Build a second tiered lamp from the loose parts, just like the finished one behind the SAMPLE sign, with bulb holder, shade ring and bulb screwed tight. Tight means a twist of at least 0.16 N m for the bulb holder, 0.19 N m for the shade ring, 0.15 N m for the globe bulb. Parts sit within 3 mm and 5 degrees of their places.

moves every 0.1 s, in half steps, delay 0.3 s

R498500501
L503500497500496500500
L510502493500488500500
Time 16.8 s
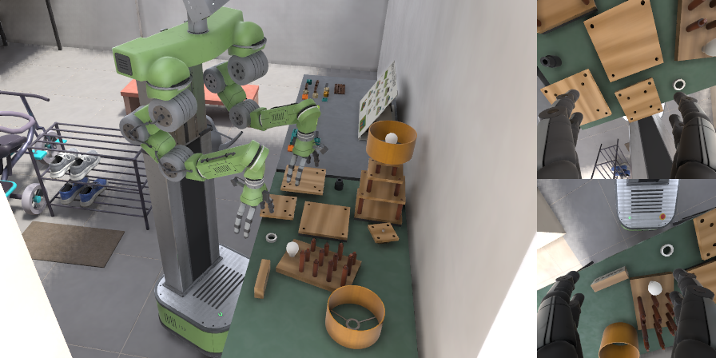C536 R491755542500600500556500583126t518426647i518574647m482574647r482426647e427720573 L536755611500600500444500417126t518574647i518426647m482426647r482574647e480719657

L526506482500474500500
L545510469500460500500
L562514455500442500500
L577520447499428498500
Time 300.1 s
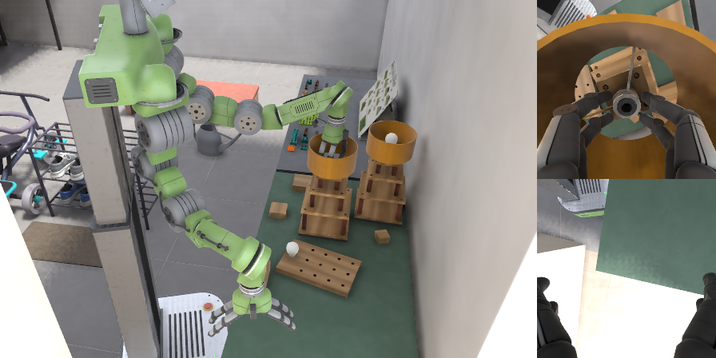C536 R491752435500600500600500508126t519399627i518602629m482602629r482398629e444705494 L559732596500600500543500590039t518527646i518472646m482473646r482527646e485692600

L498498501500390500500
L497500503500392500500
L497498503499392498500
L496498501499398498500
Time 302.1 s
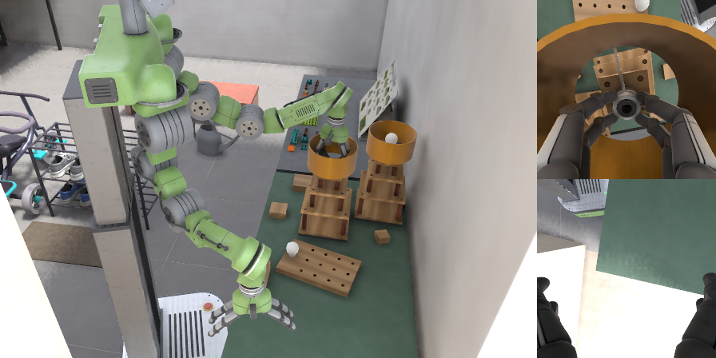C536 R491752435500600500600500508126t519399627i518602629m482602629r482398629e444705494 L559732596500600500410500543025t518521647i518480647m482479647r482521646e486695599

L496504501500580500500t500481492i500524488m500526488r500473488
L497504503500600500500t500481492i500527487m500528487r500471487
L497502503498604501500t500480491i500528486m500529486r500470486
L497500503500604500500t499478490i500531484m500532484r500467484
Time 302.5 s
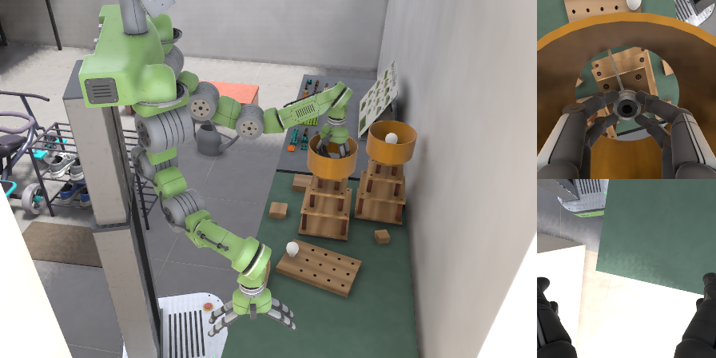C536 R491752435500600500600500508126t519399627i518602629m482602629r482398629e444705494 L559733596500600500425500566019t519518646i518483646m482483646r482519646e486695599

L496500501500606500500t499478489i500533482m500533482r500466482
L496500501500606500500
L498500501500604500500
L498500501500604500500
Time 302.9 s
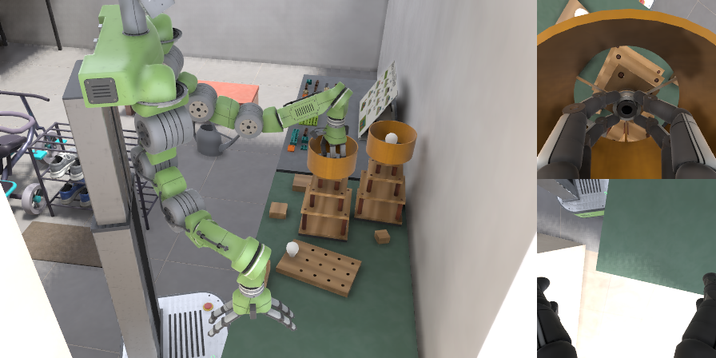C536 R491752435500600500600500508126t519399627i518602629m482602629r482398629e444705494 L559733596500600500490500600017t519516645i518484645m482483645r482518645e486694599

L496502501500604500500
L497504503500604500500
L497506503500604500500
L496508501500604500500
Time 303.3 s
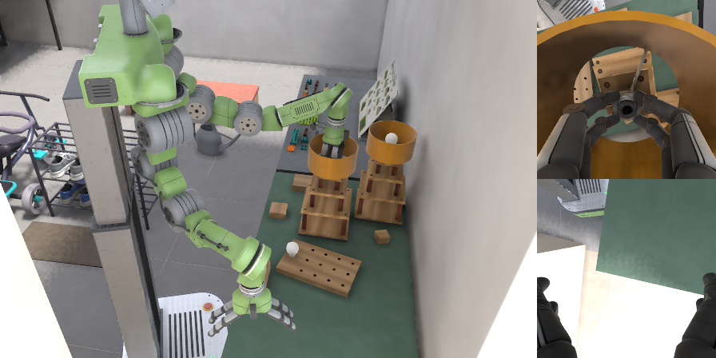C536 R491752435500600500600500508126t519399627i518602629m482602629r482398629e444705494 L559733596500600500561500579016t520516645i518484645m482483645r482518645e485692600

L498510501500604500500
L498512501500604500500
L496514501500606500500
L496514501500604500500i501532483r501466482
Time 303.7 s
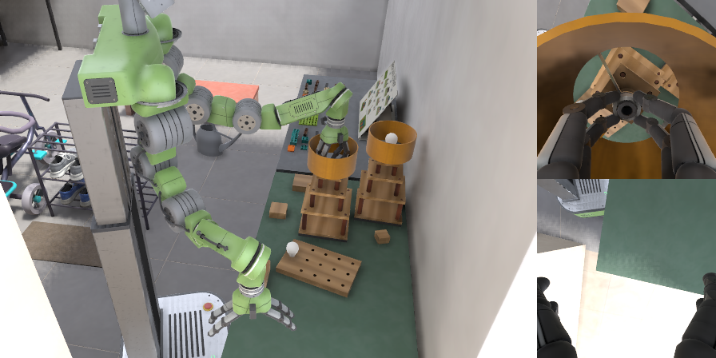C536 R491752435500600500600500508126t519399627i518602629m482602629r482398629e444705494 L559733596500600500600500507016t520516645i518484645m482483645r482518645e484689600

L496514501501604502500
L496516501501604502500
L496514501500602500500
L496514501500586500500
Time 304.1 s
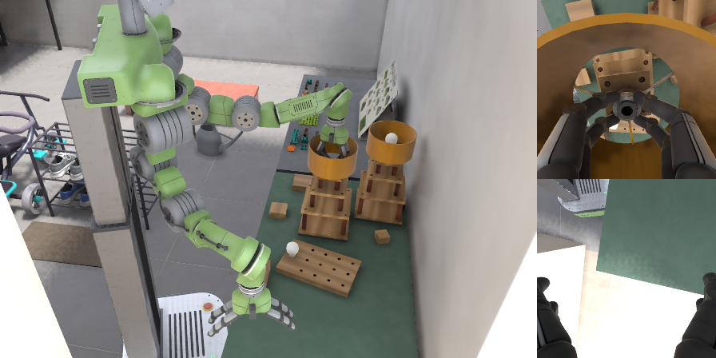C536 R491752435500600500600500508126t519399627i518602629m482602629r482398629e444705494 L559733596500600500578500437016t520516645i518484645m482483645r482518645e484687600

L496514501500570500500
L496514501500560500500
L496514501500554500500
L496514501500534500500
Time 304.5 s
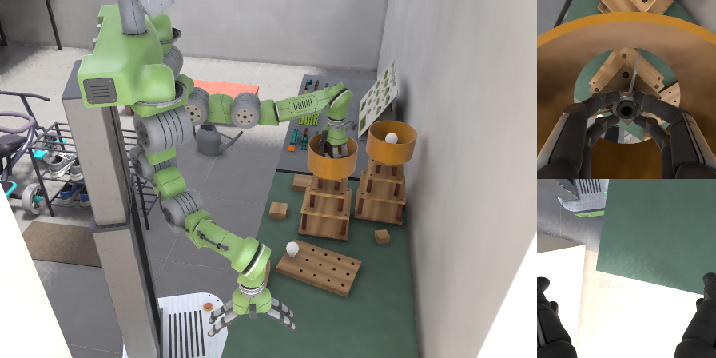C536 R491752435500600500600500508126t519399627i518602629m482602629r482398629e444705494 L559733596500600500530500405016t520516645i518484645m482483645r482518645e483684600

hold
Lt498479490i501532483m501532483r501466482
L496516501499502502500i501532483m501532483r501466482
Li501532483m501532483r501466482
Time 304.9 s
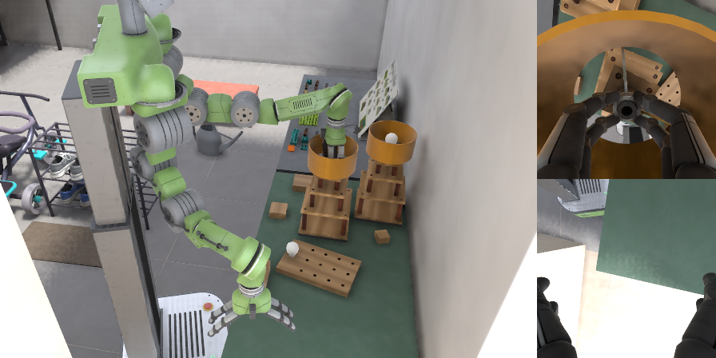C536 R491752435500600500600500508126t519399627i518602629m482602629r482398629e444705494 L559733596501600500511500401016t520516645i518484645m482484645r482518645e483683600

Li501532483m501532483r501466482
L497516503500502500500i501532483m501532483r501466482
L497518503500508500500i502532483m502532483r502466482
L494522502501516502500i502532483m502532483r502466482
L494522502499522502500i502532483m502532483r502466482
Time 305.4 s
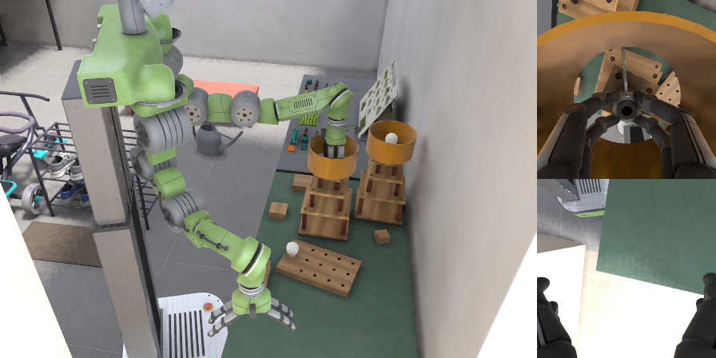C536 R491752435500600500600500508126t519399627i518602629m482602629r482398629e444705494 L559733596500600500510500400016t520516645i518484645m482484645r482518645e483683600

L495522504499522502500m500533483r500467483
hold
L497522503501506502500
hold
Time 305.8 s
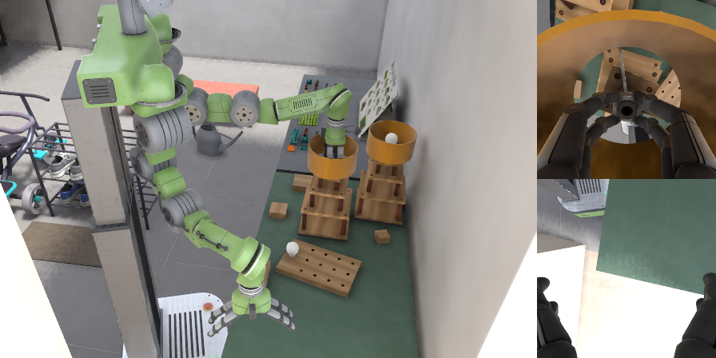C536 R491752435500600500600500508126t519399627i518602629m482602629r482398629e444705494 L559733596501600500499500400016t520516645i518483645m482484645r482518645e483682600

hold
L495516504499476502500t499484492i500525488m500525488r500474488
L495508504498456501500t499494498i500509497m500509497r500491497
L497504503498464501500t500501500i500500501m500500501r500500501
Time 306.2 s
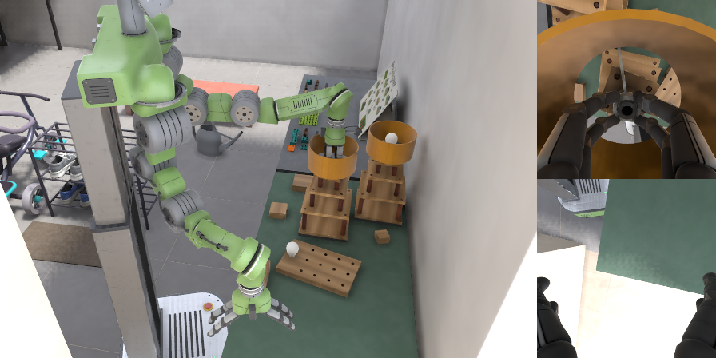C536 R491752435500600500600500508126t519399627i518602629m482602629r482398629e444705494 L560733596501600501495501400016t520516645i518484645m482484645r482518645e483682599

L496502501t500501500i500499500m500499500r500501500
Lt500501500i500499500m500499500r500501500
Lt500502500i500498500r500502500
L496500501500498500500t499506500i500494500m500495500r500506500
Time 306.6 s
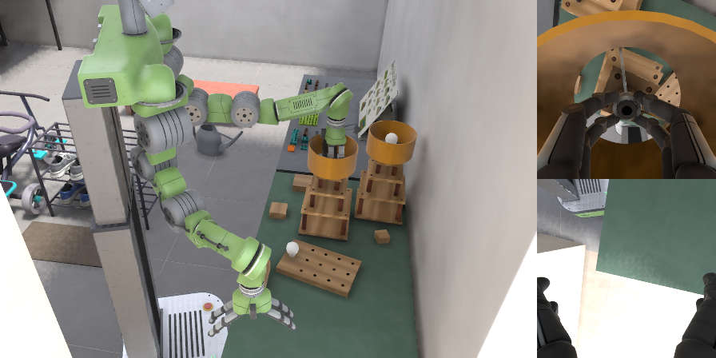C536 R491752435500600500600500508126t519399627i518602629m482602629r482398629e444705494 L559733596500600500516500401020t520518645i518482646m482482646r482520646e483683600

L498498501t499515500i500486500m500486500r500514500
L498488501t498513501i500484500m500484501r500511501
L498474501t499508501i500491501m500487501
L497460503i500498501m500495501
